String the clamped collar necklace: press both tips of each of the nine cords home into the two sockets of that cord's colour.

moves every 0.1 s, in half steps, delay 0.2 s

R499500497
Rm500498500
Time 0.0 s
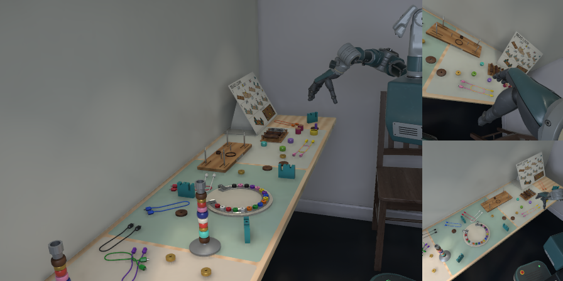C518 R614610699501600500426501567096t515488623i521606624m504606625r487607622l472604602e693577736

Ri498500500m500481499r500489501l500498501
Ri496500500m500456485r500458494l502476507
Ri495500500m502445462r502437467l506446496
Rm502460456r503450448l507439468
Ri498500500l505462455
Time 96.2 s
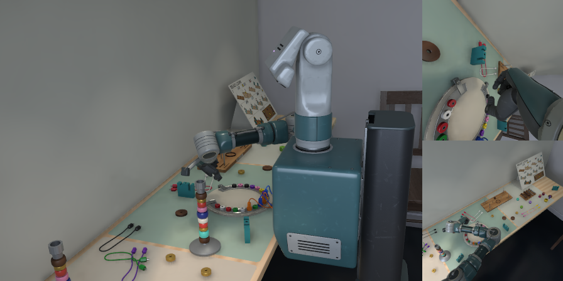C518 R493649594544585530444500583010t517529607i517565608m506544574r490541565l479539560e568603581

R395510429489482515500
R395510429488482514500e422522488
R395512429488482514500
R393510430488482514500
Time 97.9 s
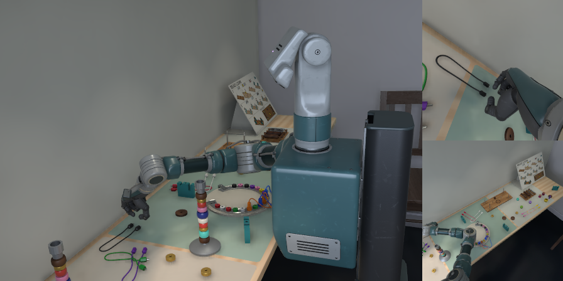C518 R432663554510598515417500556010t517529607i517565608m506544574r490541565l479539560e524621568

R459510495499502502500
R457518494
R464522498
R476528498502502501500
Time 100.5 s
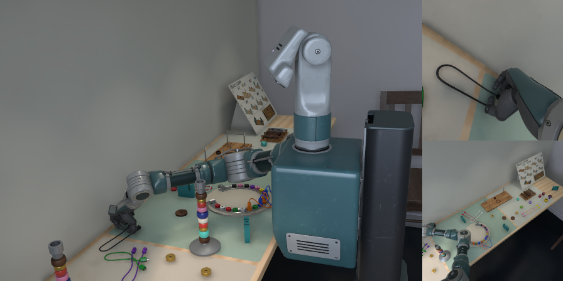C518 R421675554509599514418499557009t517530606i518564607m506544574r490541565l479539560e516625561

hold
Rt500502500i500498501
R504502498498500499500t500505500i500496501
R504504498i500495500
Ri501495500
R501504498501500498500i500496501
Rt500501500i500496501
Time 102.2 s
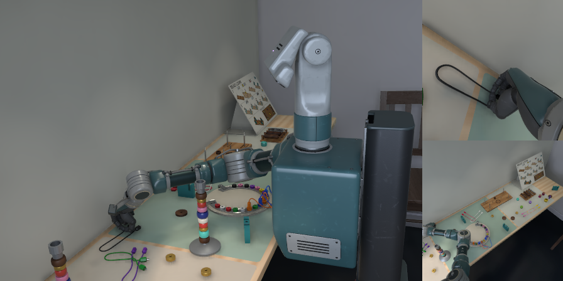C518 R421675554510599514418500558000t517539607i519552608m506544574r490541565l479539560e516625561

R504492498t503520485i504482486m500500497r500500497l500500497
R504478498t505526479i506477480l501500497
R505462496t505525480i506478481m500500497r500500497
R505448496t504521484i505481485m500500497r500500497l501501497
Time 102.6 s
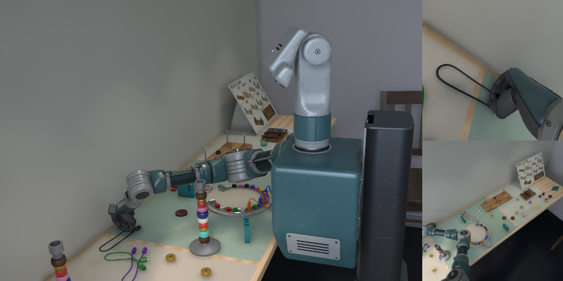C518 R422674554510598514418500557000t518540606i519552608m507544573r490541564l479539558e516625561

R506436497t503517488i504485489m500500497
R507424495t502513492i503488492m500500497r500500497l500500498
R510414494t502512493i503489493m500500497r500501497l500500498
R510400494m500500497l500500498e493456512
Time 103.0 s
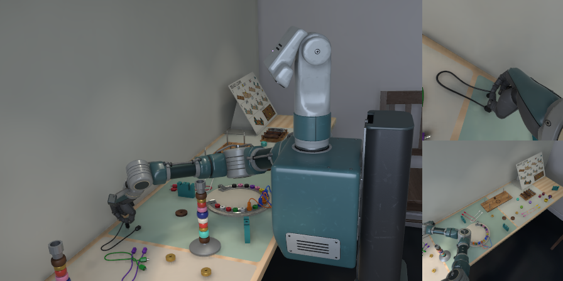C518 R422665554510599514418500558000t518541606i519551607m507544569r490541560l479540555e516621563

R512388495t502513492m500500497r500501498l500501498e491450511
R514376496m500500497r500501498e488444509
R515372494m500501498l500501499
R517372498m500501498r499501499l500501499
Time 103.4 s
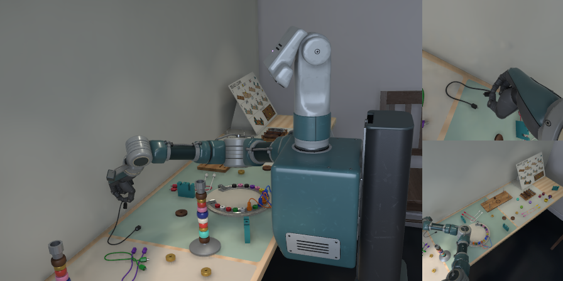C518 R424645554510599514418500558000t517541607i519551608m507544565r490541557l479540552e515613565

R520378502r499501499l500501499
R525384509500504500500
R530394519500506500500
R535404531500508500500e510448510
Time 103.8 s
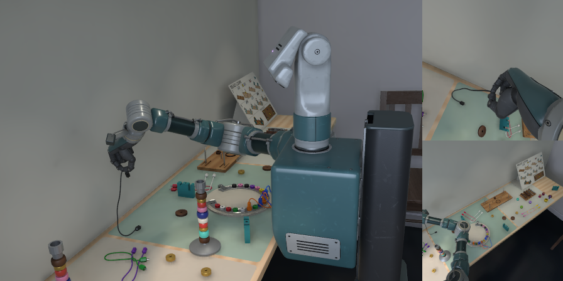C518 R428619554510598514418500558000t517541607i519551608m507545562r490543556l478541551e513602566

R541414541501508498500
R548424550501510498500e537444521
R553434560500512500500e548448525
R558444572500514500500e559452526
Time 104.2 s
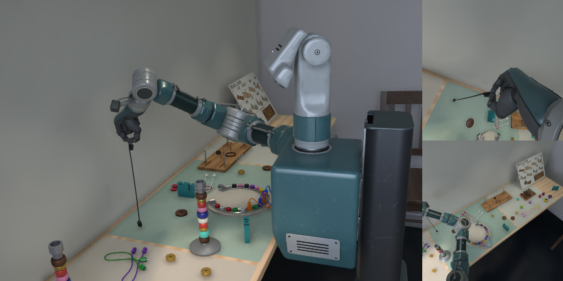C518 R434599561511598514421500562000t517541607i519551608m507545562r490543556l478542551e515592568

R562456581500516500500e555470524
R566466590500518500500e558484524
R570476595500520500500
R573484599501520498500
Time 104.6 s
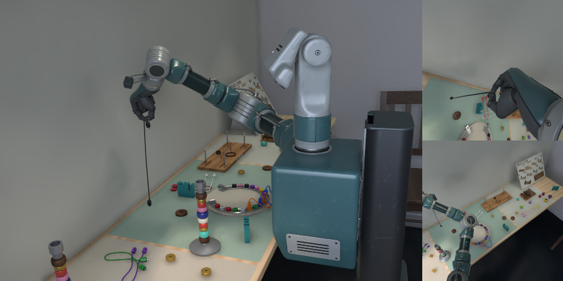C518 R446587576512598512428500569000t517541607i519551608m507545562r490543556l478542551e525582573

R575486600503520499500
R575490600502520501500
R575494600502520501500
R574500601500520500500t502514491i503487491e550500510
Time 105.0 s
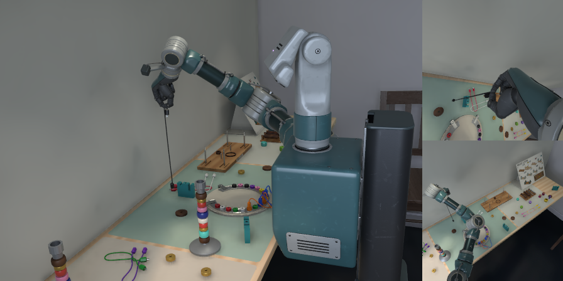C518 R460584597514598510438501579000t517541607i519551608m507545562r490543556l478542551e537581577

R573504599501520498500
R570506595501520498500t503517489i504485489
R565506588502518501500t503519487i504483487
R559506579502516501500t504521484i505481485
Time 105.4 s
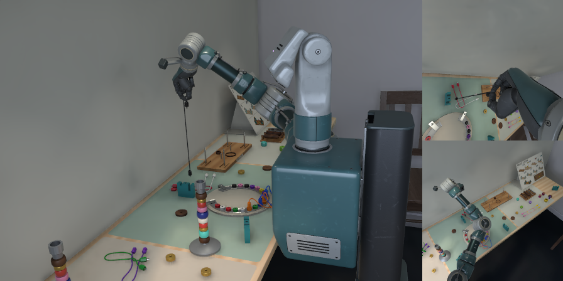C518 R475584618516598508450501587000t517541607i519551608m507545562r490543556l478542551e547582580

R555508570503514499500t504523482i505479483
R544506560503512499500t505525480i506478481
R539506549502510501500
R532504541500508500500t504523482i505479483
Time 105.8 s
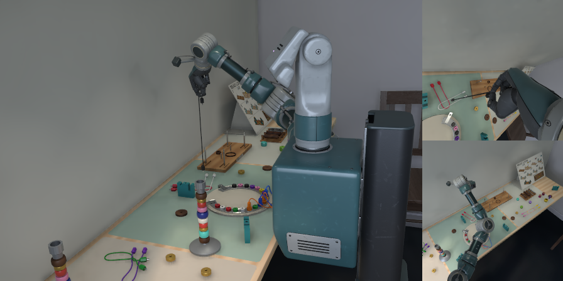C518 R487585636516598506461501592000t518541607i519551608m507545562r490543556l478542551e552582580

R526502531500508500500t503520486i504483487r500501499
R517500519t502516490i503486490m500501499l500501499
R510500510t502513492i503488492
R507500504503502499500
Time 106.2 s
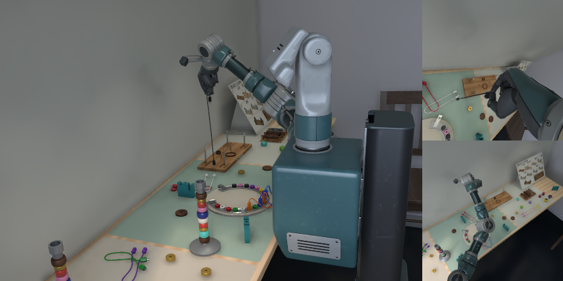C518 R494586646517598505467501594000t517541607i519551608m507545562r490543555l478542551e552582580

Rm500499501l501500500
Rr500500501
Rl501499501
hold
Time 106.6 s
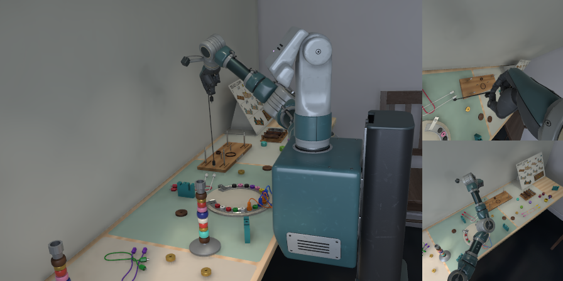C518 R495587648517598506468500595000t517541607i519551608m507546562r490544555l478543550e552582581

hold
hold
R502498497499500502500
hold
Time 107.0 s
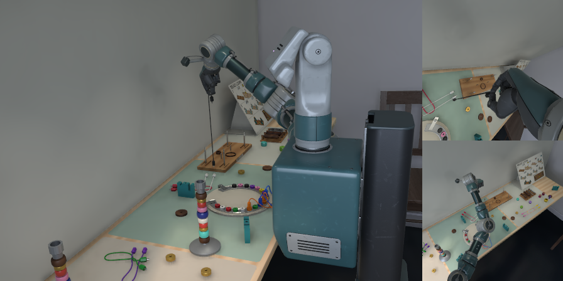C518 R495587648517598506468500595000t517541607i519551608m507545562r490543556l478542551e552582581

hold
hold
hold
hold
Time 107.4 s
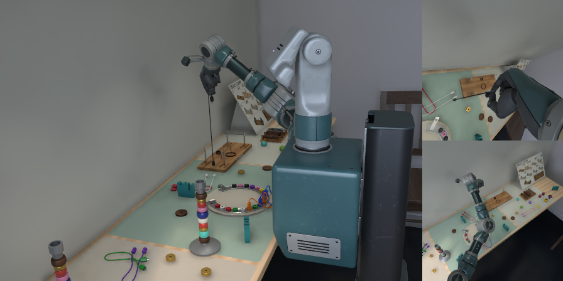C518 R495587648516598505468500595000t517541607i519551608m507545562r490543556l478542551e553582581

hold
hold
hold
hold
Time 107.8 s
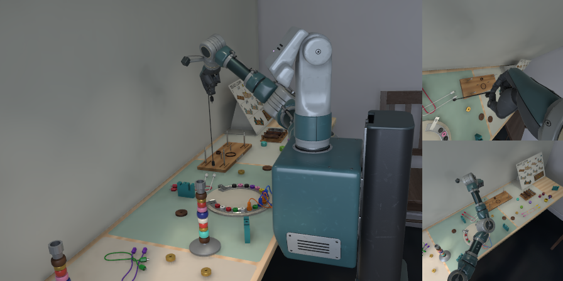C518 R495587648516598505468500595000t517541607i519551608m507545562r490543556l478542551e553582581

hold
hold
hold
hold
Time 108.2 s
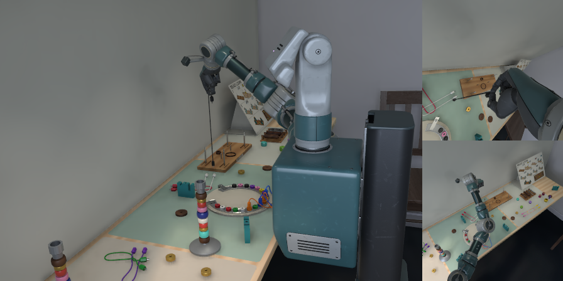C518 R495587648516598505468500595000t517541607i519551608m507545562r490543556l478542551e553582581

R503508495
R504520493e517504503
R507536495e523516504
R510548494e530524503
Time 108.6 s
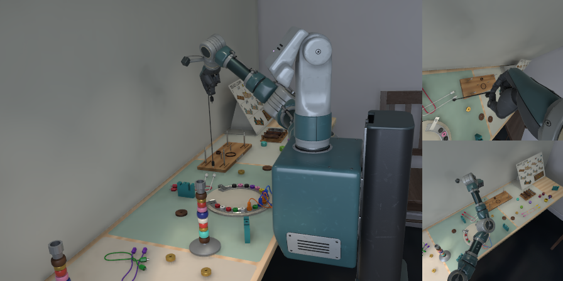C518 R495587648516598505468500595000t517541607i519551608m507545562r490543556l478542551e553582581

R517558494e539524504
R526558491
R537550487499500502500t502515491i503487491
R547540485t502513492i503488492
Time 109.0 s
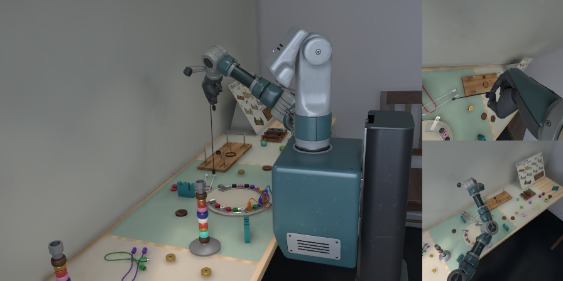C518 R497597647517598506468500595000t517541607i519551608m507545562r490543556l478542551e560586581

R559526485t502515491i503487491
R567514483t502514491i503488491
R586510478t502515490i503487490
R617512472t503517488i504485488
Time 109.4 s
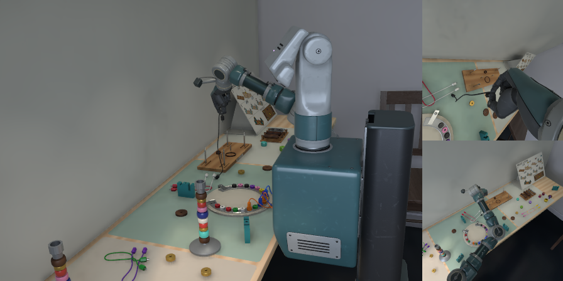C518 R505606645516599505468500595000t517541607i519551608m507545562r490543556l478542551e571589581

R643506480t503520486i504483486
R673508474t504522484i505481484
R703512475t504524482i505479482
R506496494500500500500t505525480i506478481 B500500500
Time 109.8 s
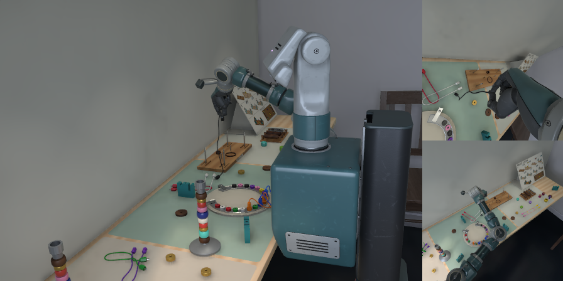C518 R504608642514599504465501594000t517541607i519551608m507545562r490543556l478542551e576590580

hold
hold
hold
hold
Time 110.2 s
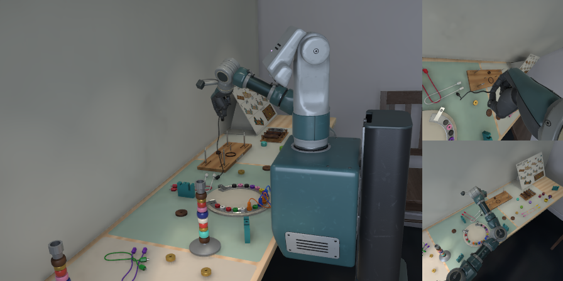C518 R504608642513599504464501593000t517541607i519551608m507545562r490543556l478542551e576590580

Rt504522483i505480483
Rt503519487i504483487m500501499r500501499l500501499
Rt502514491i503487491r500501498
Rt502513492i503488492r500500499
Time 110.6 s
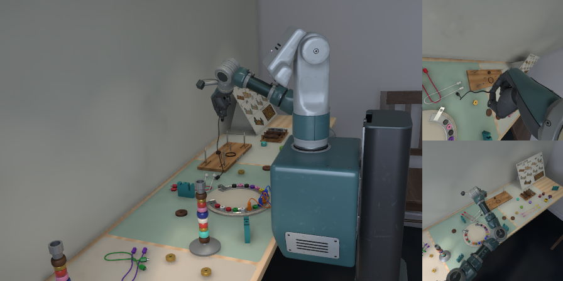C518 R504608642514599504464501593000t517541607i519551608m507545562r490543556l478542551e576590580

Rt502515491i503487491
hold
R511494497502502501500t502514491
R516494495t503517489i504485489m499500500
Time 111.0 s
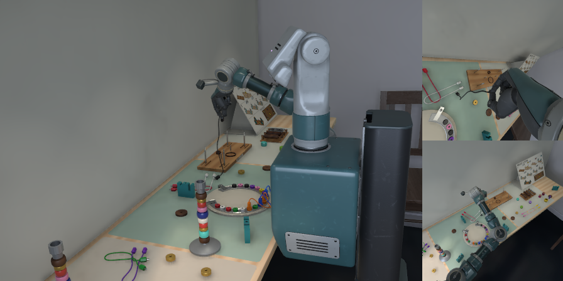C518 R504608642514599504464501593000t517541607i519551608m507545562r490543556l478542551e576590580

R528494495t503518488i504484488
R542494494t502513491i503488491
R560494491503504499500i503488492
R580494488
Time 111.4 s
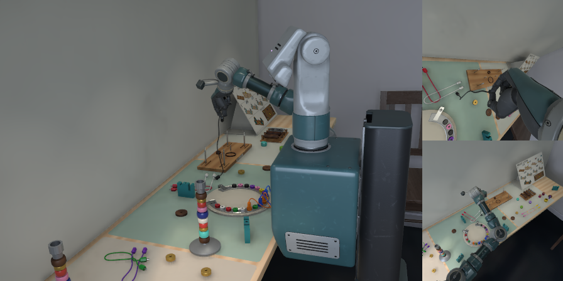C518 R504608642514599504464501593000t517541607i519551608m507545562r490543556l478542551e576590580

R602496486503506499500
R622496484
R643496482504508498500t502514491i503487491l501500500
R666498479t503517489i504485489
